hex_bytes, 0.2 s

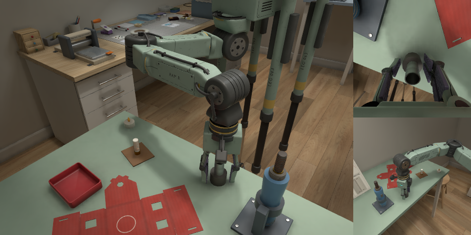R 93 494 456, 0 100 0, -98 0 19, 56. Base. Camera 516, -2 57 82, 100 3 0

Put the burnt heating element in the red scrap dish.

8018015DB80080080088A800800800
